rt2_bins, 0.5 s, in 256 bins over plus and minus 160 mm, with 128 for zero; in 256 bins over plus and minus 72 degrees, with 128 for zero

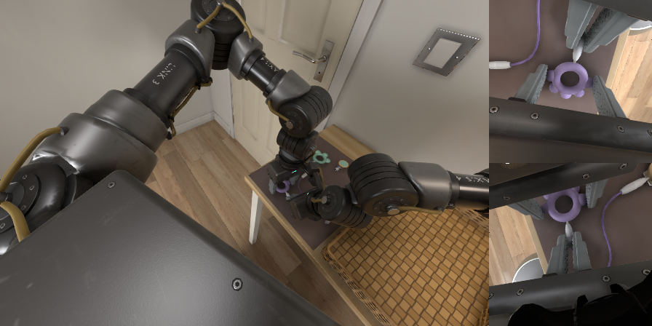R 407 57 26, 29 47 -83, 85 -52 0, 9. L 436 104 24, 0 0 -100, -85 52 0, 66. Base. Camera 113 41 534, 51 33 -79, 55 -84 0

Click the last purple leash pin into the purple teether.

0 121 116 127 126 129 128 255 127 128 128 130 127 129 167 128 128 128
